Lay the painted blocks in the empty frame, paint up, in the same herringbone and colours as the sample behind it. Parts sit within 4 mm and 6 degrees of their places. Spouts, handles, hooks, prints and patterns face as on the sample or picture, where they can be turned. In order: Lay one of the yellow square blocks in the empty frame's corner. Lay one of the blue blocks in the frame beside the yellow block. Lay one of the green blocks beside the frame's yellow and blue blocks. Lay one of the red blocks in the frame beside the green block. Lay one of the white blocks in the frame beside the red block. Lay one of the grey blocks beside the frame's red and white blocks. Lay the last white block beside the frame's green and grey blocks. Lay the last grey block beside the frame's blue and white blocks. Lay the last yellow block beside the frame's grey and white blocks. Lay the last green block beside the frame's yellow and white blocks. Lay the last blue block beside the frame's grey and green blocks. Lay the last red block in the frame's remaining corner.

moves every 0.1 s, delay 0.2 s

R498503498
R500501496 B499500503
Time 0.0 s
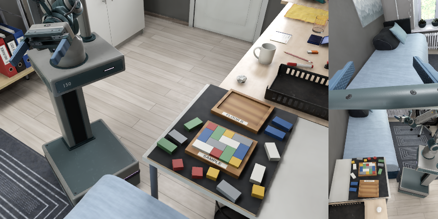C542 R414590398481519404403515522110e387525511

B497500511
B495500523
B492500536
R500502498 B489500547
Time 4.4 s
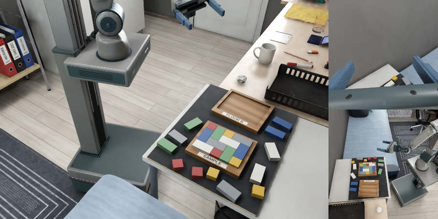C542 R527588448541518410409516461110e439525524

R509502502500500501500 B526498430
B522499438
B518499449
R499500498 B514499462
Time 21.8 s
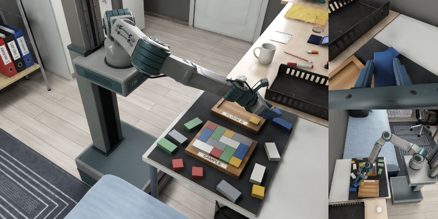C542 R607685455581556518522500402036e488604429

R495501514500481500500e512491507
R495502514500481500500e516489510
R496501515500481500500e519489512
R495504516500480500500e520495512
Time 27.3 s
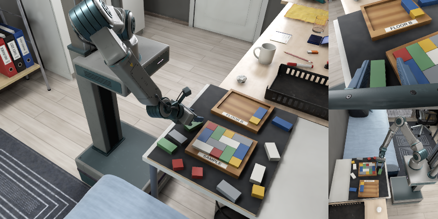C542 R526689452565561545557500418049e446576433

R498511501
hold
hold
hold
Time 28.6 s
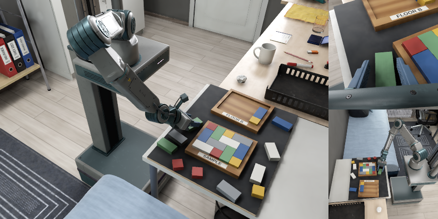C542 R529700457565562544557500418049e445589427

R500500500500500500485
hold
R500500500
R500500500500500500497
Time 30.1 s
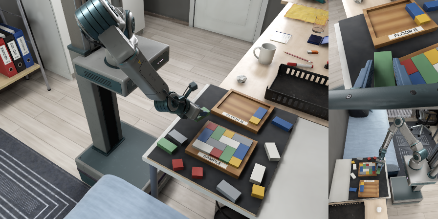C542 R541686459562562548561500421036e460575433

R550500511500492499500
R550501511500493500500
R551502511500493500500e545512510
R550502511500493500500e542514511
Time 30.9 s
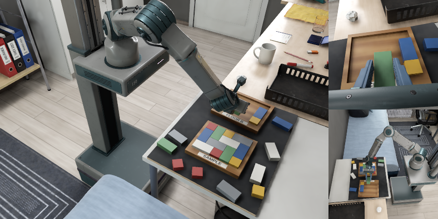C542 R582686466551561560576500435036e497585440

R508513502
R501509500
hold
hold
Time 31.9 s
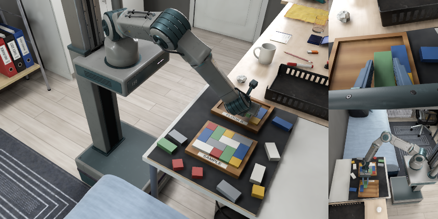C542 R589691468549562561578500437036e503590441

R499506499
R500506499
R500506500
R499505499
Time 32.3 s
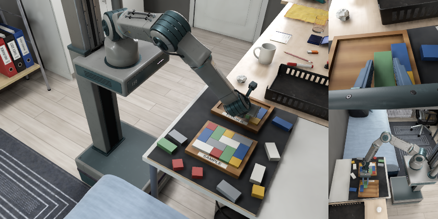C542 R589694467549562561578500437036e503591440

R498505499
R499505498
R500505499
R501505499
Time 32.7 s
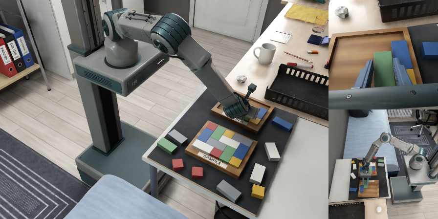C542 R588696467549562561578500437036e503593440

R502504499
R502502499
hold
hold
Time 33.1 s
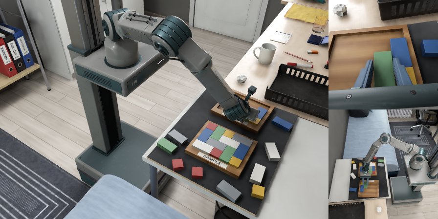C542 R589698466549562561578500437036e504595440

R500500500500500500507
hold
hold
hold
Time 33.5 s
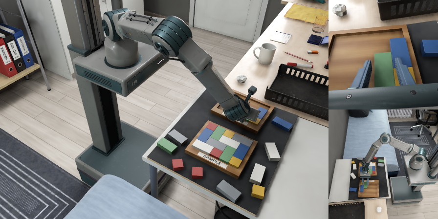C542 R589698466549562561578500437043e504595440

R500491500
R499483499500501500506
R493476492500504500500
R485477484500506500500
R475482473500509500500
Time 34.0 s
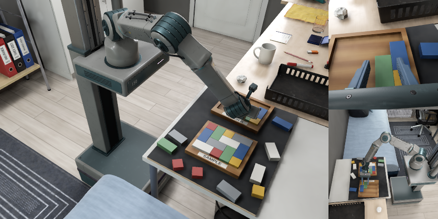C542 R588692466551562560577500436049e502590440

R468489467501511500500
R464495463501513500500e457491483
R464498462500514500500e454495483
R464500463500515500500e454496485
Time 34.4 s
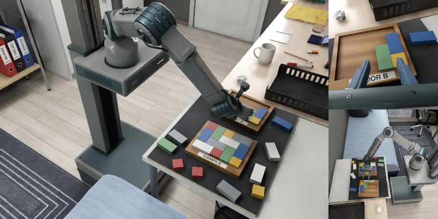C542 R576687453559561552566500425049e487583436

R464501463500516500500
R463501462500517500500
R463501462500518500500
R463501462500518500500
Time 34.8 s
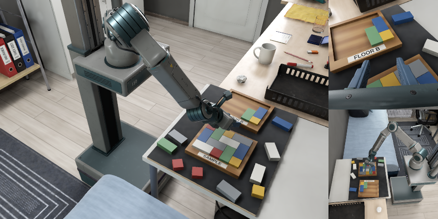C542 R561687439569562537547500412049e468581431

R464501463500517500500
R464501462500517500500
R464501462500517500500
R463501462500517500500
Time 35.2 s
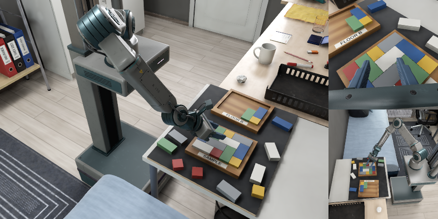C542 R545687424577561519524500403049e449582430

R463501463500516500500
R463502462500515500500e462507504
R465502463500513500500e468506505
R469504465500511500500
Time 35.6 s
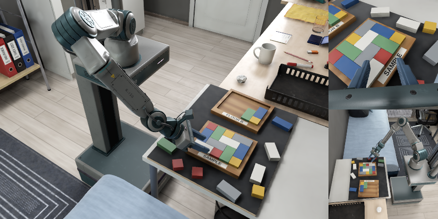C542 R530687409579561501501500400049e432584431

R474506470500509500500
R486511480500506500500
R496513489500504500500
R502510496
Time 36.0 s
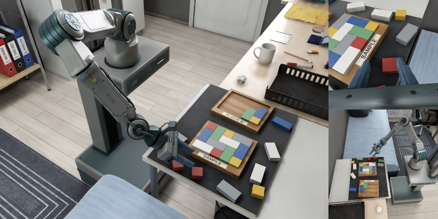C542 R519690398578561491488500401049e425587432

hold
hold
hold
hold
R508505499500499500500
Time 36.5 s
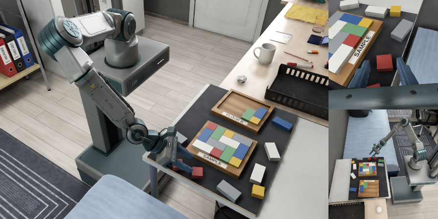C542 R519692396578561490487500401049e424590431

R516510498
R519515498500499500500
R515516498
R508515499
R504512499
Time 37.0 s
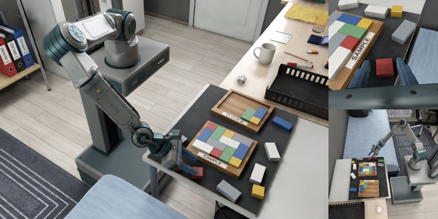C542 R525697396578561491488500401049e428596428

R501507500
hold
hold
R500500500500500500485
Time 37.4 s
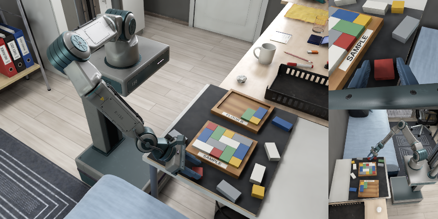C542 R527701395578561491488500401049e429600427

hold
hold
R500500500500500500497
hold
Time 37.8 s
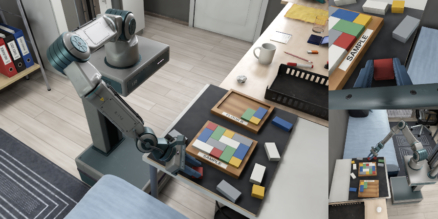C542 R527701395578561490488500401036e429600427

hold
R500491500
R500481500
R503469505500501500500
R508466512500503500500
R516472526501505500500
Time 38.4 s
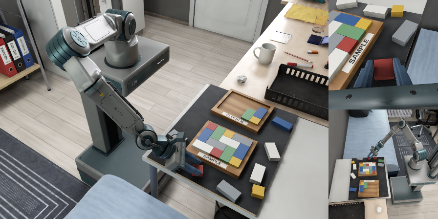C542 R527694396578561490487500401036e429594429

R524481538501507501500e450558503
R528489545501508501500e460583500
R529493543499509500500
R531499545499510500500
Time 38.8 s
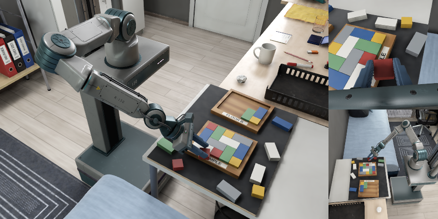C542 R536685409577562484479501402036e414611431

R531502545500511500500
R531501545500511500500e534556495
R530501546500511500500e544546494
R530502546500511500500e556523490
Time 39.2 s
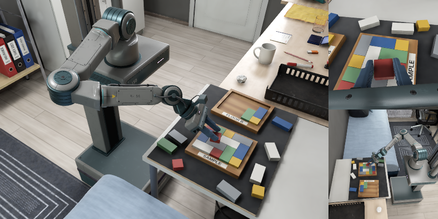C542 R549685427574562472464500407036e421638429

R530501545500511500500e567501488
R531502545499510501500e576491490
R530502546499510501500e583483494
R530502546500510500500e584482501
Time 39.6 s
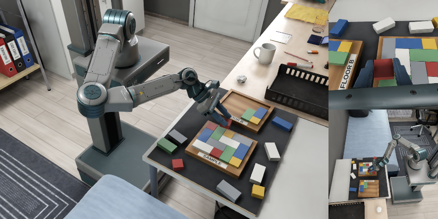C542 R562685445569561461451500413036e446643425

R529503545500509500500e583480509
R526506540500507500500e575479515
R522509532500505500500e560485517
R514512519500503500500e538490513
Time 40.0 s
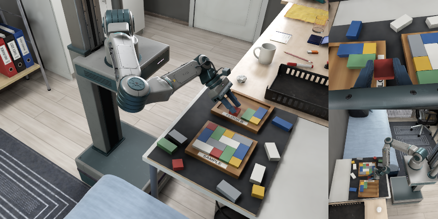C542 R575687462564561453441500420036e480634426

R505514509500502501500e522491508
R501509502e510494504
Re503498501
hold
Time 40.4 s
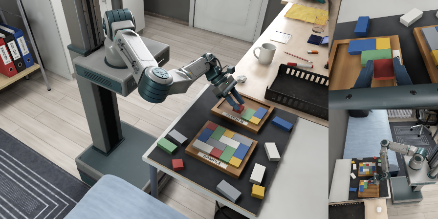C542 R579691467562561451438500422036e491631430

hold
hold
R501502500500500499500
R503504499
R502505499500501499500
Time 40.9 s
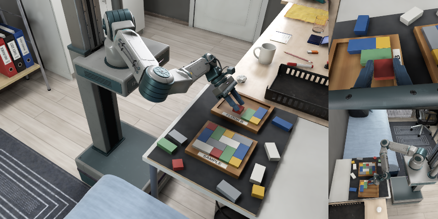C542 R579691467562562451438500422036e491631430

R501505500
R500505500
R499505499
R499505498
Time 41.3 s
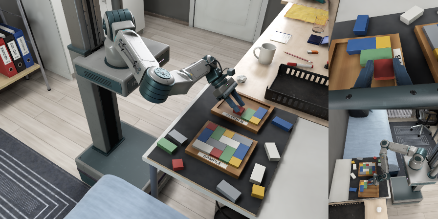C542 R580693467562561450437501422036e492633430

R499505498
R500505499e502498501
R500506499e503496501
R501505499e505494502
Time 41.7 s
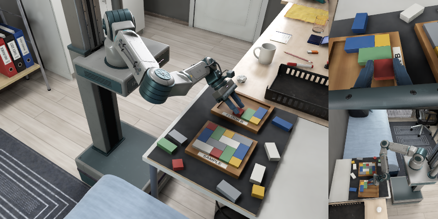C542 R579696466562561450437501422036e492633430

R502505499e506493502
R502503499e506492502
Re503496501
hold
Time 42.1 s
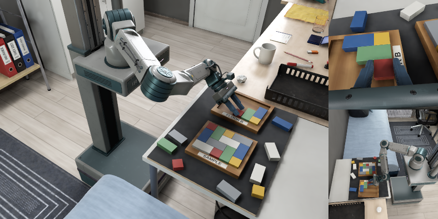C542 R580698466562561450437501422036e494630431

hold
R500500499500500500507
hold
R500500500
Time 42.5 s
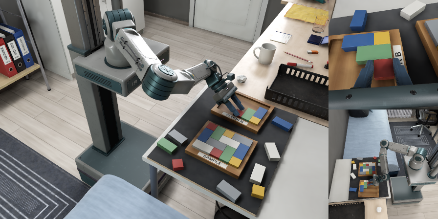C542 R580698466562561450437501422043e494630431

hold
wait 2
R500492500
R501483499500502500506
R504476491499507500500e504489501
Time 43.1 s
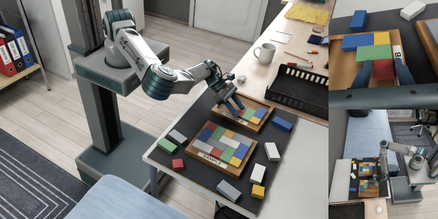C542 R580697466562561450437501422043e494629431

R509477483499511500500e505494502
R513483475500515500500e510492505
R515490471500518500500e518483509
R516495471499519500500e521486511
